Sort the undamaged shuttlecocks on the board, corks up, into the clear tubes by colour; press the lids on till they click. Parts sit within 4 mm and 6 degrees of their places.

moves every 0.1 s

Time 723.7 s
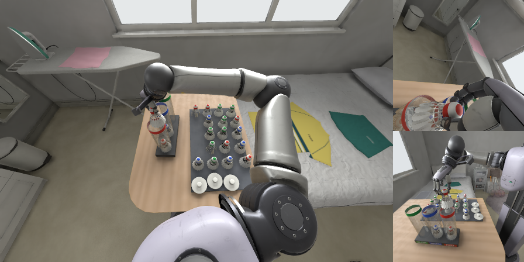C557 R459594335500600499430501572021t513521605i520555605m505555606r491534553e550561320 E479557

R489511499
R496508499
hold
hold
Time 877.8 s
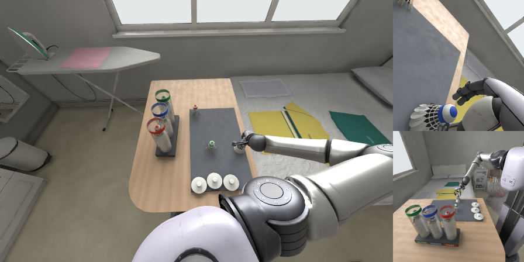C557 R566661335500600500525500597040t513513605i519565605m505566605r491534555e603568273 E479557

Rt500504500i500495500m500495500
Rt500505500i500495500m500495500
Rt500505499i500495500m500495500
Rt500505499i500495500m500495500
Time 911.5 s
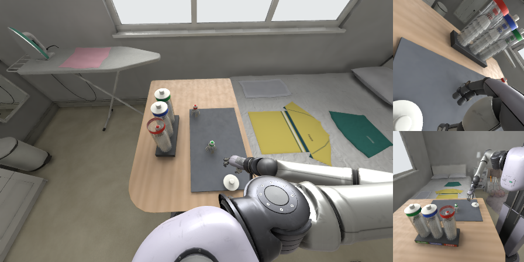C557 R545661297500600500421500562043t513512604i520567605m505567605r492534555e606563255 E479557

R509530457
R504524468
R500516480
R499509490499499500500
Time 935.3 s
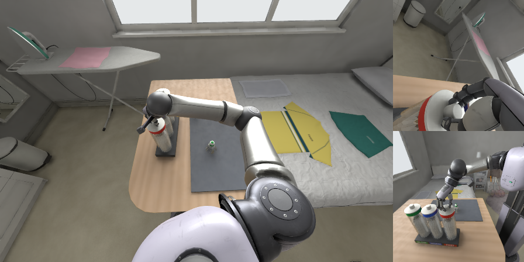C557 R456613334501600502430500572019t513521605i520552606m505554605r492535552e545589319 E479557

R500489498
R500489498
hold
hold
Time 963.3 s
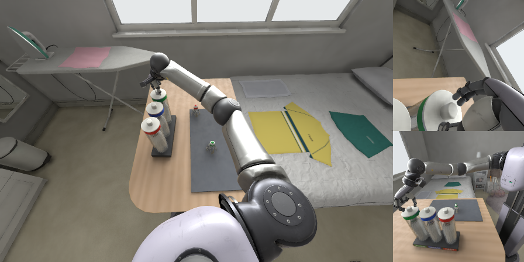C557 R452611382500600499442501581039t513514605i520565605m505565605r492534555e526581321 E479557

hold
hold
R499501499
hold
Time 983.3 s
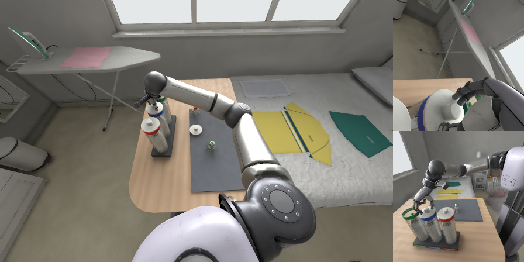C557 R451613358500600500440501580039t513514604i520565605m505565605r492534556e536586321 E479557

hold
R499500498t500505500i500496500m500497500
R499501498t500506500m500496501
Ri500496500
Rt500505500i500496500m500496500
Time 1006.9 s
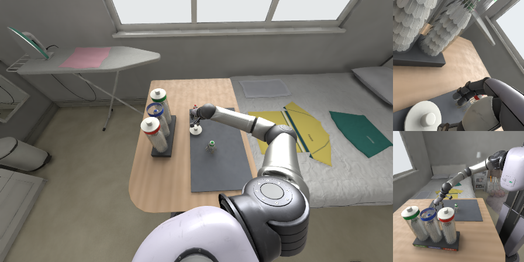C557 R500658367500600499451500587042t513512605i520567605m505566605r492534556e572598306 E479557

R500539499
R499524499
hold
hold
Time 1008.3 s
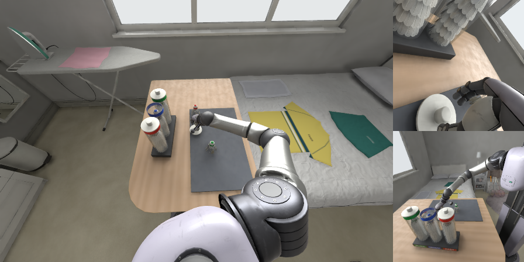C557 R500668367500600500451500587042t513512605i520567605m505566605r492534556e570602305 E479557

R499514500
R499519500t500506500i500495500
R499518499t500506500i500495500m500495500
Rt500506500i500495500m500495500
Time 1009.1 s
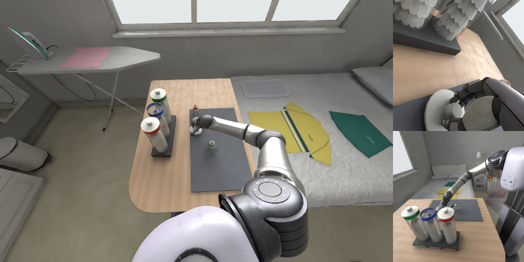C557 R499675368500600500451500587020t513522605i520555606m505555605r492534556e568604305 E479557

Ri500494500m501500500
Ri500498500m500499500
R500498499t500504499i500499499m500498499r500500499
R500488499r500500498
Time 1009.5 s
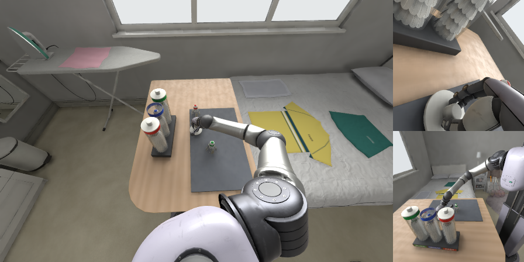C557 R500675367500600500451500587019t513521604i520553606m505554605r492534555e568604305 E479557

R499474499e508492500
R499455499500499500500r500500498e513484501
R498440498i500498500r500500498e515479502
R497430497500498500500e515474504
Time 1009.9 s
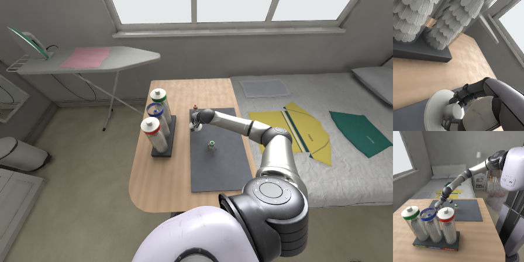C557 R499661367500600500450500587019t513522604i520553605m505554605r492534553e571601306 E479557

R494425496500498500500e512473505
R492423495500497499500e508474506
R489423494e503475508
R485424493500497499500e497477510
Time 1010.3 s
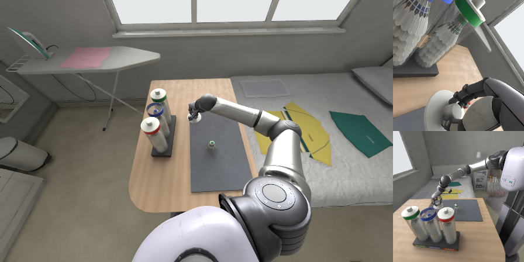C557 R497638366500600500448500586019t513522604i520553606m505554605r492534552e574592308 E479557

R480425492500497500500e492479512
R473428491500497500500e483481516
R466431490500497500500e475482519
R456438489500497500500e465483522
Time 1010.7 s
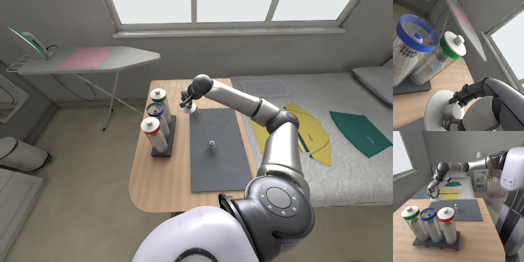C557 R489616364500600500446500584019t513522604i520553606m505554605r492534552e570586312 E479557

R448445489500497500500e456484523
R439458488500496500500t501503500e446486523
R433471489500496500500e442488520
R430488489500496500500e441494515
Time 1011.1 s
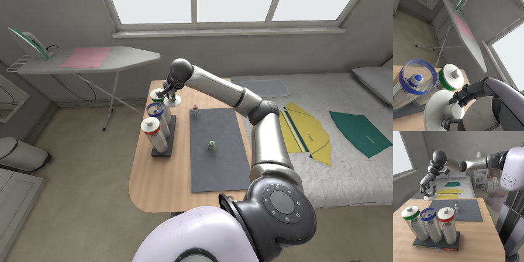C557 R470603361500600500442500582019t513522604i520553606m505554605r492534552e555582319 E479557

R432502490500497500500e442499510
R442512492500497500500
R455516494
R472516496
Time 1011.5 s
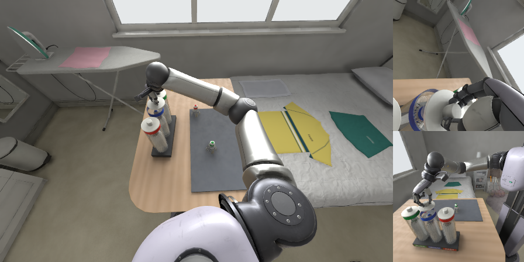C557 R453606359500600499440501580019t513522605i520553606m505554605r492534552e539582321 E479557

R486513498501499500500
R495509498
hold
hold
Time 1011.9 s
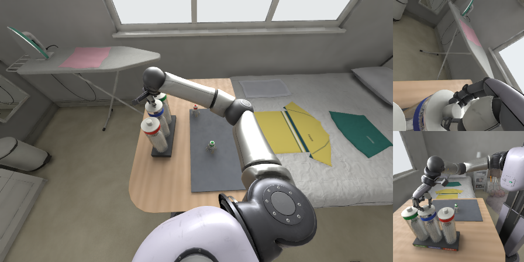C557 R451609358500600500439500580019t513522605i520553606m505554605r492534552e536583321 E479557

hold
R500499499
hold
R500499499
R499501498501500500500
R499502498502500499500
R499504498
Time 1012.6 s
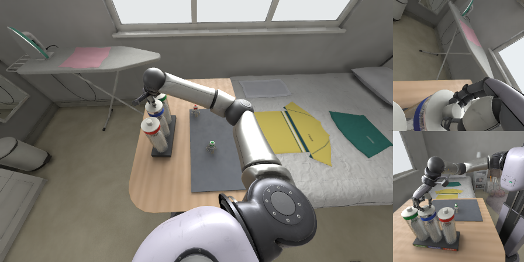C557 R451610358501600501439500580019t513522605i520553606m505554605r492534552e536583321 E479557

R500505498
R499505498
R500505498
hold
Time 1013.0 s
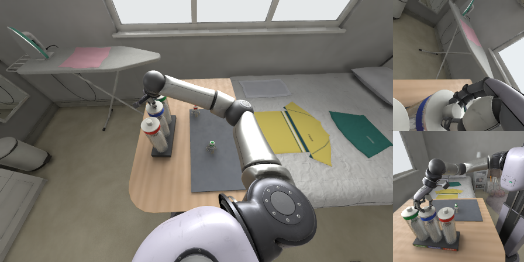C557 R451612358501600501439500579019t513522605i520553606m505554605r492534552e536584321 E479557

hold
hold
hold
hold
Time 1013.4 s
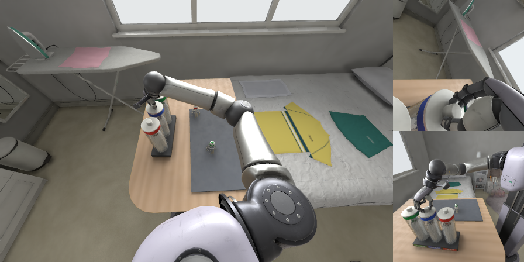C557 R451612358501600501439500579019t513522605i520553606m505554605r492534552e537584321 E479557

hold
hold
hold
R500506498
R500513498
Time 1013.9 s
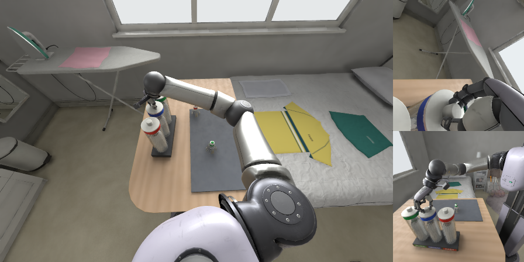C557 R451612358501600501439500580019t513522605i520553606m505554605r492534552e537584321 E479557

R500519498
R500521498e502513497
R500522499
hold
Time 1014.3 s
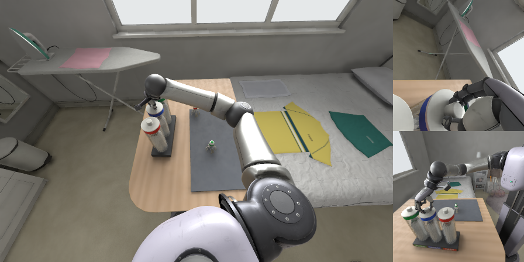C557 R450614359499600503439497580019t513523604i520554606m505555605r492534552e536586322 E479557

R499514500
R499507500
R499501500
R500496500
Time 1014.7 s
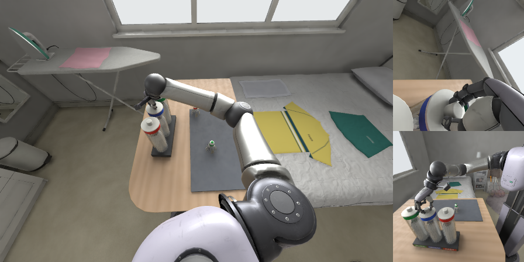C557 R450613359500600502439499580019t513523604i520553606m505555605r492534552e536585321 E479557

R500492499
R500489499
R500489498t499504499
hold
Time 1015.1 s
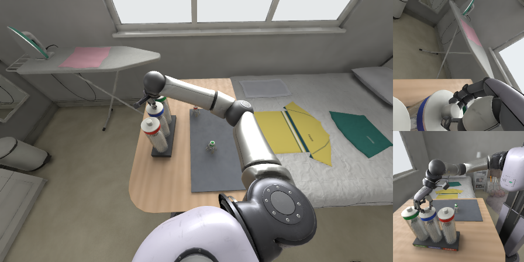C557 R451612358501600501439500580019t513522605i520553606m505554605r492534552e537584321 E479557

hold
hold
hold
hold
R500496498t500502500
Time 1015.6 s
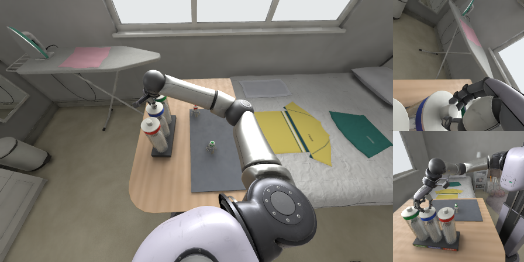C557 R451611358501600501439500580019t513523604i520553606m505554605r492534552e537583321 E479557

R500495499t500501500i500499500m500499500
R500492499t500499500i500501500m500501500
R501489498t500498500i500502500m500502500
R505482495t500496500i500504500m500504500
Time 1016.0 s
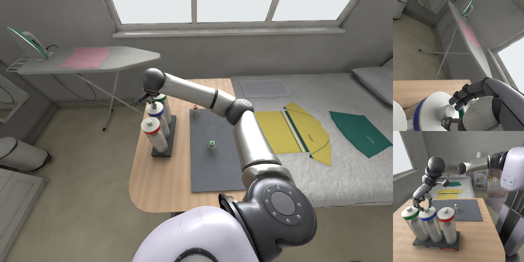C557 R451609358501600502439499580020t513522604i520554606m505555605r492534552e536582321 E479557

R513477491t500491500i500511500m500509500r500500501e510493501
R528478482500499500500t500484500i500518500m500517500r500500502e527497499
R542485473500497500500t500483500i500519500m500518500r500500503e542501496
R552497467499494500500t500488500e556506491
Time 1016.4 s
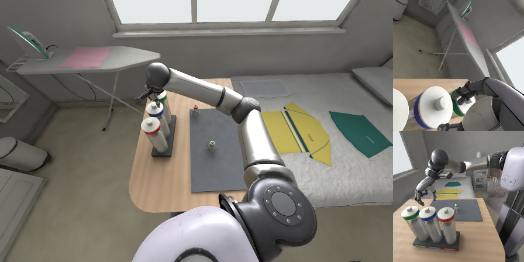C557 R458603354501600502439499579050t513508605i521571606m505570606r492534554e543581321 E479557

R557508464499490500500i499506499e563507485
R556519462499487499500e566510479
R554526462499484499500e569510472
R551534463499483500500
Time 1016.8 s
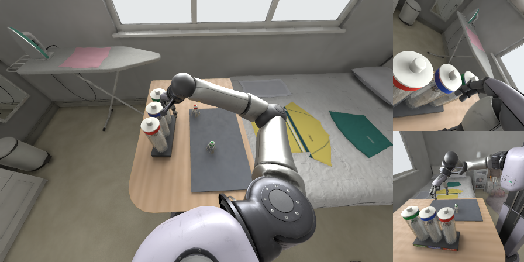C557 R475607343501600501430500571062t513502605i520576605m505576606r492534555e563584316 E479557

R547539464499482500500
R543545466499483500500
R537550469499484500500
R530553473499487500500
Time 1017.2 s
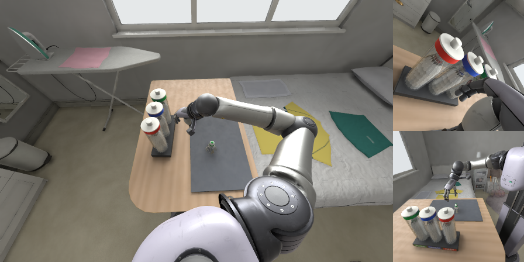C557 R489620333500600501418500557062t513502605i520577605m505576606r492534555e581585305 E479557

R523552478499490500500
R516545484
R510535490
R505522494500498500500e504506493
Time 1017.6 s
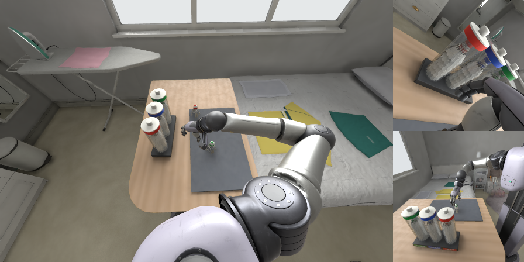C557 R495635328500600500413500549062t513502605i520577605m505576606r492534555e588585298 E479557

R502511497500499500500
hold
hold
hold
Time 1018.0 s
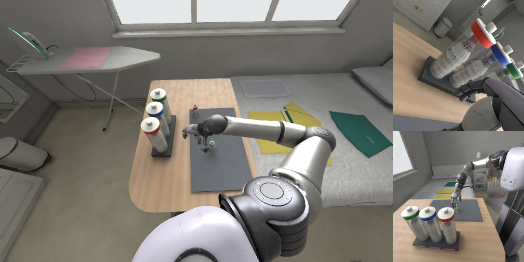C557 R496638327500600500413500549062t513502605i520577605m505576606r492534555e589586297 E479557

hold
hold
hold
R498500500
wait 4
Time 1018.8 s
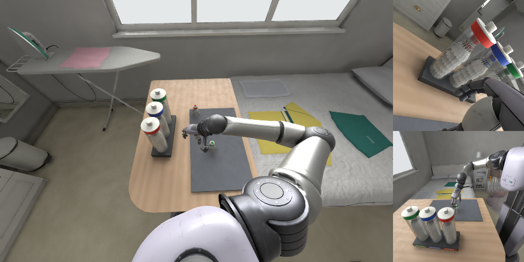C557 R496638327500600500413500549062t513502605i520577605m505576606r492534555e588586297 E479557

hold
hold
hold
hold
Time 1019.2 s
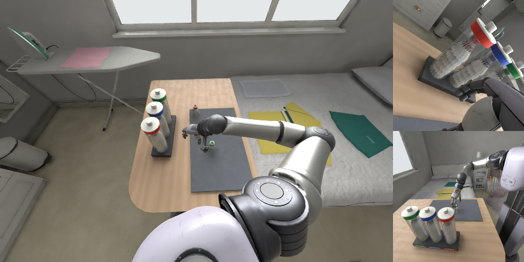C557 R496638327500600500413500549062t513502605i520577605m505576606r492534555e588586297 E479557

hold
hold
hold
hold
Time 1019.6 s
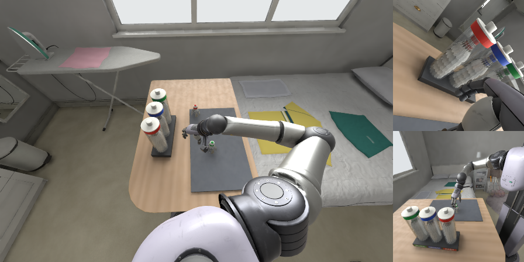C557 R496638327500600500413500549062t513502605i520577605m505576606r492534555e588586297 E479557

done
